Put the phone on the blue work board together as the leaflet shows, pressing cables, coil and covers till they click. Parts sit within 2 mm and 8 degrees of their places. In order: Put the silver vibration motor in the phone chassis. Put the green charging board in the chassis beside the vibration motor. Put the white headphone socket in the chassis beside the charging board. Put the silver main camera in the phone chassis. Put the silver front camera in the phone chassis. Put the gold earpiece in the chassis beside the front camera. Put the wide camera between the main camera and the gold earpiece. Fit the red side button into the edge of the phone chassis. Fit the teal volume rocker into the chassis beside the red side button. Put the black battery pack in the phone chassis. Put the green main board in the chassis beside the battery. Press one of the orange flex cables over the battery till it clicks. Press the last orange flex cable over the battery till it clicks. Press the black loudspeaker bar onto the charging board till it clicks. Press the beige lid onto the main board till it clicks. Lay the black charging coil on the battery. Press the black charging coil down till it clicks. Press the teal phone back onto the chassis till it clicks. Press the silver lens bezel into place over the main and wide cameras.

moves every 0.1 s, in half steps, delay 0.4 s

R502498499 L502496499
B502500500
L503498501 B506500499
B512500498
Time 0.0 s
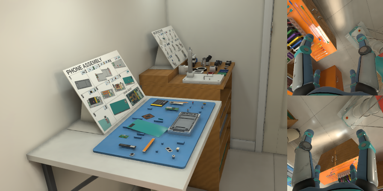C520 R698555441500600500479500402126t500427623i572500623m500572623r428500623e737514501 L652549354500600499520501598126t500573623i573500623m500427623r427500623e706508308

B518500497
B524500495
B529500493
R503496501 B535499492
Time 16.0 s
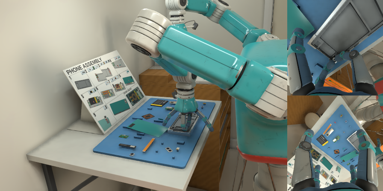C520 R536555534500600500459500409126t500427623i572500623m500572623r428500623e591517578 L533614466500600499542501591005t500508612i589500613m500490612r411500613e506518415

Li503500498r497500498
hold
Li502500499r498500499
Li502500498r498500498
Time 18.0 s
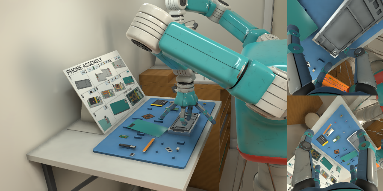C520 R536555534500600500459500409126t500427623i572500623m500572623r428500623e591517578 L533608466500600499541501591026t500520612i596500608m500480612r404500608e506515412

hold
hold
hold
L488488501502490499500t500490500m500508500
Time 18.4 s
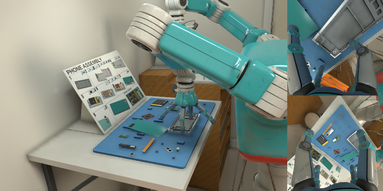C520 R536555534500600500459500409126t500427623i572500623m500572623r428500623e591517578 L533608466500600499541501591114t500563625i596500608m500436625r404500608e506515412

L472480502502478499500t500487500m500512500
L447480504502462499500
L425482506502446499500t500492499m500510499e496498472
L411486506501434497500t500494500m500510500e494502473
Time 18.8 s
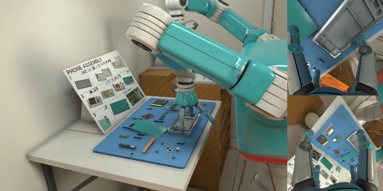C520 R536555534500600500459500409126t500427623i572500623m500572623r428500623e591517578 L533608466500600499541501591126t500573623i596500608m500427623r404500608e506515412

L405490508501428497500t500495500m500511500e491506479
L405494508501428497500t500495500m500512500
L405498508502430499500t500494500m500511500
L403502506501430497500t500493500m500511500
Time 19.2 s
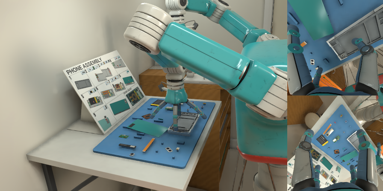C520 R536555534500600500459500409126t500427623i572500623m500572623r428500623e591517578 L519604467501600500509500600103t500558623i596500608m500441623r404500608e505515405

L406504507502430496500t500492500m500512500
L405506508502428496500t500492500m500512500
L411512506501434497500t500493500m500512500
L425520506501444497500t500492500m500512500
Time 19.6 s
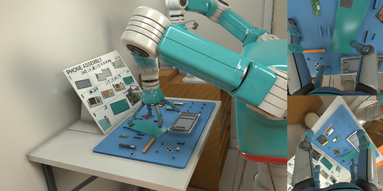C520 R536555534500600500459500409126t500427623i572500623m500572623r428500623e591517578 L501603468502600502463499593087t500553623i596500608m500453623r404500608e503517403

L446526505501458497500t500488500m500511500
L472526502500478500500t500488500m500506500
L491524501t500487500m500505500
L501518502t500496499m500506498
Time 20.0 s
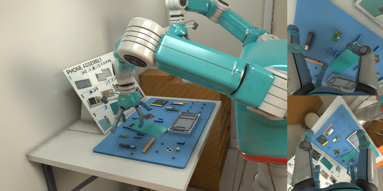C520 R536555534500600500459500409126t500427623i572500623m500572623r428500623e591517578 L478606470504600505418501557062t500543623i596500608m500467623r404500608e500525405

L502512499500500500500t500487495i499500501m500521491r501500501
L502506499t500496499i500500501m500502499r500500501
Lt500489497i499500501m500512495r501500501
L502498499t500503502i501500500m500490504r499500500
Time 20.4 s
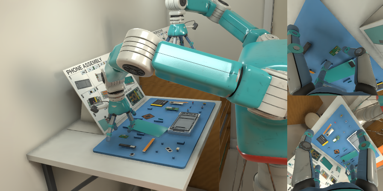C520 R536555534500600500459500409126t500427623i572500623m500572623r428500623e591517578 L473611470504600505411501545042t500530623i596500608m500475624r404500608e499529407

Lt500502502
hold
Lt500501501
hold
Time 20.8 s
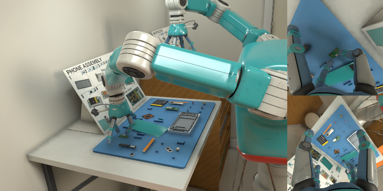C520 R536555534500600500459500409126t500427623i572500623m500572623r428500623e591517578 L473614470504600505411501545023t500522621i596500609m500485620r404500609e498530408

L502502499
L500506500501498502500
L500510500
L502508499
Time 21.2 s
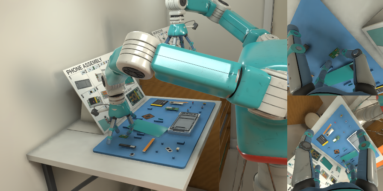C520 R536555534500600500459500409126t500427623i572500623m500572623r428500623e591517578 L473614470504600505411501545032t500524623i597500608m500478623r403500608e498530408

L502506499
L502502499
hold
L502498499
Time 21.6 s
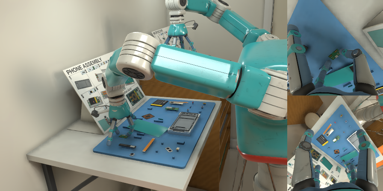C520 R536555534500600500459500409126t500427623i572500623m500572623r428500623e591517578 L472615470503600506410501544033t500524623i597500608m500477623r403500608e498531408

hold
hold
Lt500495500m500505500
hold
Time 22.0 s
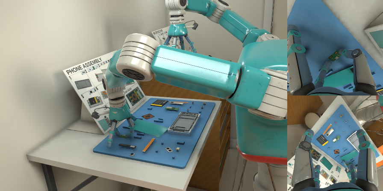C520 R536555534500600500459500409126t500427623i572500623m500572623r428500623e591517578 L472617470503600505410500544033t500523623i597500608m500477623r403500608e498532408

hold
Lt500495500m500505500
Lt500495500m500505500
Lt500495500m500505500
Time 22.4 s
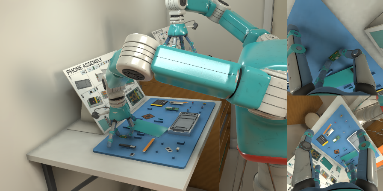C520 R536555534500600500459500409126t500427623i572500623m500572623r428500623e591517578 L472617470503600506410500544032t500523623i597500608m500477623r403500608e498532408

Lt500498499m500502499
Lt500495498i498500501m500507497r502500501
Lt500492495i495500504m500512494r505500504
Lt500492496i495500504r505500504
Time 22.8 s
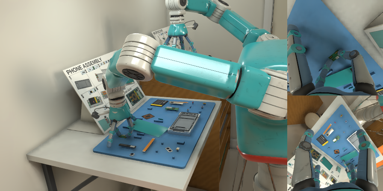C520 R536555534500600500459500409126t500427623i572500623m500572623r428500623e591517578 L472617470503600506410500544022t500518624i597500608m500482624r403500608e498531408

Li495500504r505500504
Li495500504r505500504
Li495500504r505500504
Li494500504r506500504
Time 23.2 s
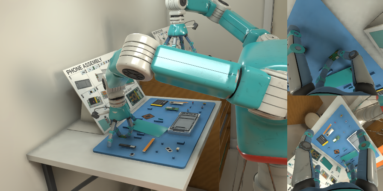C520 R536555534500600500459500409126t500427623i572500623m500572623r428500623e591517578 L472616470503600506410500544022t500518624i594500610m500482624r406500610e498531408

hold
Li494500504r506500504
L502496499i494500503r506500503
L502492499
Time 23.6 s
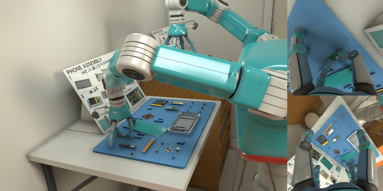C520 R536555534500600500459500409126t500427623i572500623m500572623r428500623e591517578 L472617470503600505410500544022t500518624i589500614m500483624r411500614e498531408

L500484500i494500503r506500503
L500472500i495500503r505500503e507482500
L502458499
L504456499500504500500
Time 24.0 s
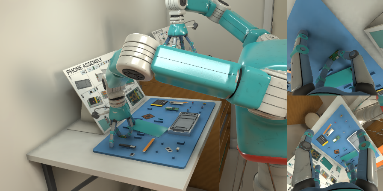C520 R536555534500600500459500409126t500427623i572500623m500572623r428500623e591517578 L472616470503600505410501544022t500518624i583500618m500483624r417500618e498531408

L510466501500514500500
L519478500500528500500
L526482500500540500500
L532484498500550500500
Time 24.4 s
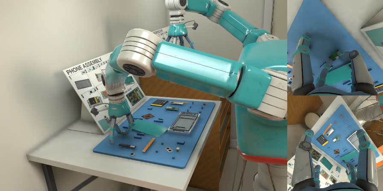C520 R536555534500600500459500409126t500427623i572500623m500572623r428500623e591517578 L472612470503600505410501544022t500518624i577500621m500483624r423500621e499528408

L535486498500556500500
L536488500500558500500
L537492497500558500500
L538492499500560500500
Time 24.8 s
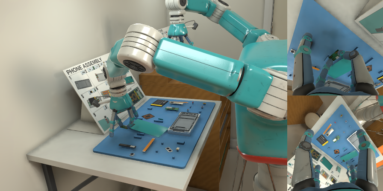C520 R536555534500600500459500409126t500427623i572500623m500572623r428500623e591517578 L476606470504600505420501561022t500518624i576500622m500483624r424500622e500526406

L537492497501560502500
L537494497500558500500e503494501
L538494499500558500500
L539494501500560500500
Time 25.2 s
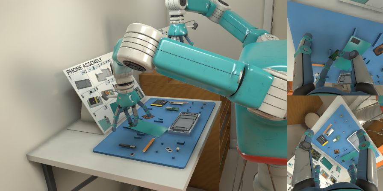C520 R536555534500600500459500409126t500427623i572500623m500572623r428500623e591517578 L483604470506600502453501588022t500518624i576500622m500483624r424500622e500525404

L538496499500558500500
L537496497500558500500
L537496497500560500500
L538496499500560500500
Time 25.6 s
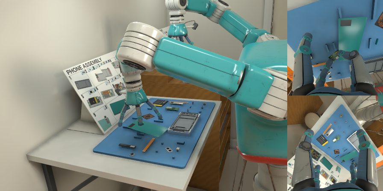C520 R536555534500600500459500409126t500427623i572500623m500572623r428500623e591517578 L491604470507600499496501600022t500518624i576500622m500483624r424500622e500524404

L538498499500558500500
L538498499500558500500e502498506
L538498499500558500500e503496508
L538498499500560500500
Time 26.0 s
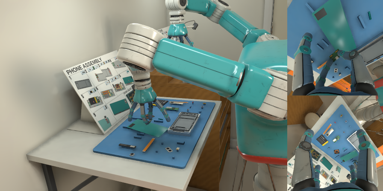C520 R536555534500600500459500409126t500427623i572500623m500572623r428500623e591517578 L499603470506600496539501592021t500518623i576500622m500483623r424500622e500525404

L537498497500558500500
L537500497500558500500
L538500499500558500500
L538500499500560500500
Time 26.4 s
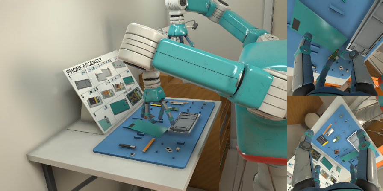C520 R536555534500600500459500409126t500427623i572500623m500572623r428500623e591517578 L507603470504600494578501562021t500518623i576500622m500483623r424500622e500525406

L538502499500560500500
L538504499499558498500e504500517
L538504499500556500500
L532504498500550500500
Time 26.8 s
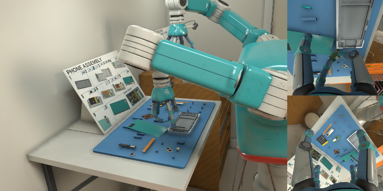C520 R536555534500600500459500409126t500427623i572500623m500572623r428500623e591517578 L514604470501600493596501528021t500518623i576500622m500483624r424500622e500526407

L528506498500542500500
L519508500500532500500
L513512498500518500500
L509512499500510500500
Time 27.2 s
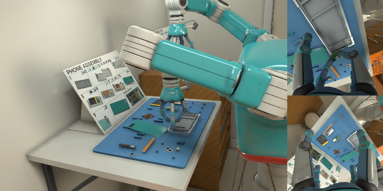C520 R536555534500600500459500409126t500427623i572500623m500572623r428500623e591517578 L522605470499600492599500484022t500518623i576500622m500483624r424500622e500526410

L504510499
L502506499
L500504500
hold
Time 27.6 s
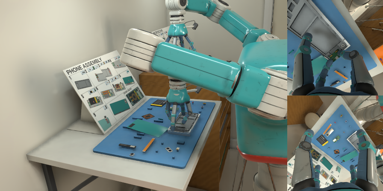C520 R536555534500600500459500409126t500427623i572500623m500572623r428500623e591517578 L526608470497600493592500460022t500518623i576500622m500483624r424500622e500529412

hold
hold
L502502499
L500504500
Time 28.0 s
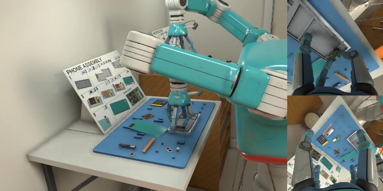C520 R536555534500600500459500409126t500427623i572500623m500572623r428500623e591517578 L526609470497600493591500459022t500518623i576500622m500483624r424500622e500530413

L500504500500502500500
L502504499
L502502499
hold
hold
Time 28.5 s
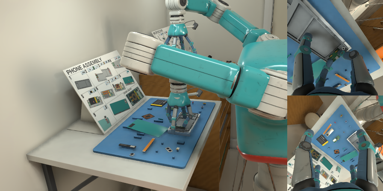C520 R536555534500600500459500409126t500427623i572500623m500572623r428500623e591517578 L526610470497600493591500459022t500518623i576500622m500483624r424500622e500530413

hold
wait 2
Lt500492497i502500499m500510495r498500499
Lt500496498i510500495m500505497r490500495
Lt500500499i512500493m500499499r488500493
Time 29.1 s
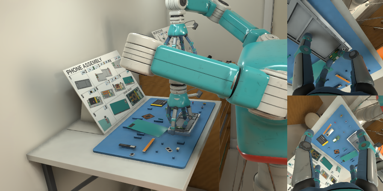C520 R536555534500600500459500409126t500427623i572500623m500572623r428500623e591517578 L526611470497600493591500459022t500518624i576500622m500483624r424500622e500531413

Lt500502500i516500489m500497500r484500489
Lt500502500i511500491m500497500r488500491
Lt500502500i510500492
Lr495500496
Lr498500498
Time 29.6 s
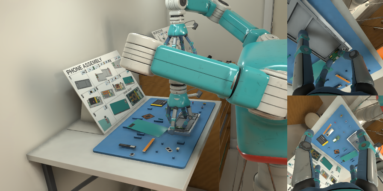C520 R536555534500600500459500409126t500427623i572500623m500572623r428500623e591517578 L526611470497600493591500459023t500518623i586500617m500482623r415500617e500531413

hold
hold
L502496499t500505500m500495500r498500498
L502494499
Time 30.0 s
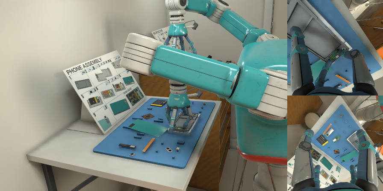C520 R536555534500600500459500409126t500427623i572500623m500572623r428500623e591517578 L526611470497600493591500459027t500520623i594500610m500480623r405500609e500531413

L502494499504500499500
L502496496508500497500t500502500
L502498496508500497500r497500497
L502498499508500497500
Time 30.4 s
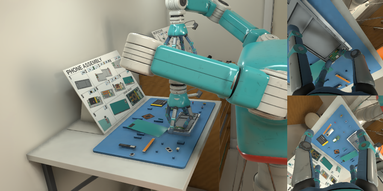C520 R536555534500600500459500409126t500427623i572500623m500572623r428500623e591517578 L526611470497600493591500459031t500522623i596500609m500478623r406500611e500531413

hold
Lr498500498
hold
hold
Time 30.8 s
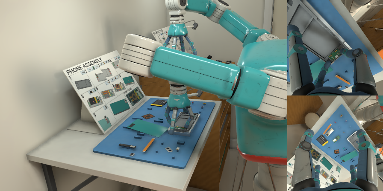C520 R536555534500600500459500409126t500427623i572500623m500572623r428500623e591517578 L526611470498600497591500459037t500525623i596500609m500475623r406500610e499531410

L502500499
L502502499
L503504498
L503502498
L505500497
L508498497
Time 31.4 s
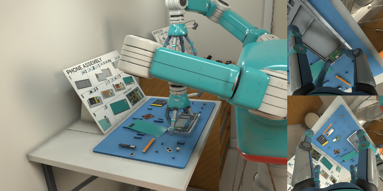C520 R536555534500600500459500409126t500427623i572500623m500572623r428500623e591517578 L526611470499600499591500459037t500526623i596500609m500475623r406500611e498531409

L509498496
L509498496
hold
L503498498
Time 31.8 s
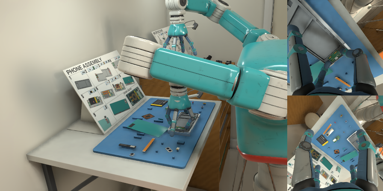C520 R536555534500600500459500409126t500427623i572500623m500572623r428500623e591517578 L527612469499600499591500459037t500525623i596500609m500475623r406500611e498532409

L502494499
L502490499m500503499
L500490500
Lm500501500
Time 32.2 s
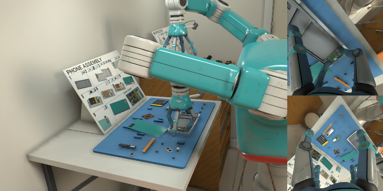C520 R536555534500600500459500409126t500427623i572500623m500572623r428500623e591517578 L528612469499600499591501459040t500525623i596500609m500472624r406500611e498531410

hold
hold
L502492499
L502486499
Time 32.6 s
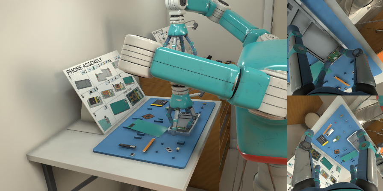C520 R536555534500600500459500409126t500427623i572500623m500572623r428500623e591517578 L528611469499600499591500459037t500525623i596500609m500475623r406500611e498531409

L502484499
L502486499
L502490499
hold
hold
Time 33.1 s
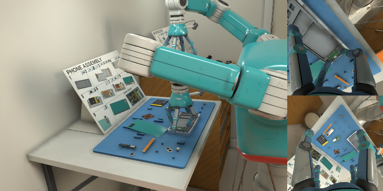C520 R536555534500600500459500409126t500427623i572500623m500572623r428500623e591517578 L528609469499600499591500459037t500525623i596500609m500475623r406500611e499530409

hold
Lt500503501m500497501
Lt500514504m500486504
Lt500528504m500469503
Lt500540500m500459500
Lt500532497m500464496
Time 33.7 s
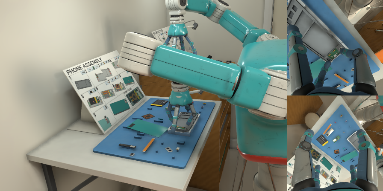C520 R536555534500600500459500409126t500427623i572500623m500572623r428500623e591517578 L528608469499600499591500459037t500525623i596500609m500475623r406500611e499529409

Lt500522496
Lt500510497m500490497
hold
hold
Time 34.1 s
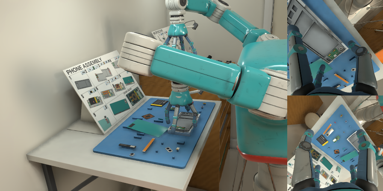C520 R536555534500600500459500409126t500427623i572500623m500572623r428500623e591517578 L528608469499600499591500459101t500558627i596500609m500443627r406500611e499529409

hold
L498498501t500489500m500508500
L497498502t500487500m500512500
L497500502t500488500m500511500
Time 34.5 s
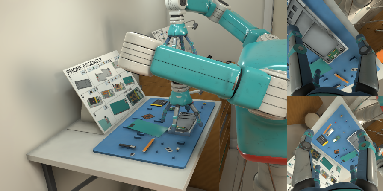C520 R536555534500600500459500409126t500427623i572500623m500572623r428500623e591517578 L528608469499600499591500459126t500572623i596500609m500428623r406500611e499529409

L498500501t500492499m500510499
L497498499t500494500m500511500
L496498501t500495500m500511500
L497500502t500495500m500512500
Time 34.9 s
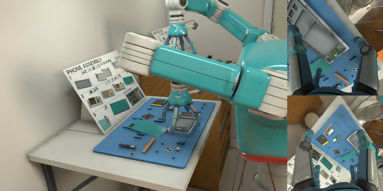C520 R536555534500600500459500409126t500427623i572500623m500572623r428500623e591517578 L527608469499600499591500459112t500562623i596500609m500436624r406500611e499530409

Lt500494500m500511499
L500500500t500493500m500511496
Lt500492500m500512492
L502500499t500492500m500513489
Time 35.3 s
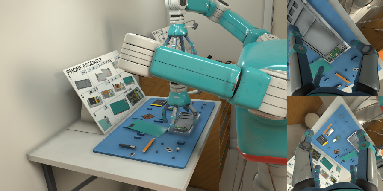C520 R536555534500600500459500409126t500427623i572500623m500572623r428500623e591517578 L526608470499600499591500459093t500555623i596500609m500448623r406500611e499530408

L502500499t500492498m500511491
L502500499t500492495m500504495
L502500499t500490491m500503498e503498505
Lt500489490e502498503
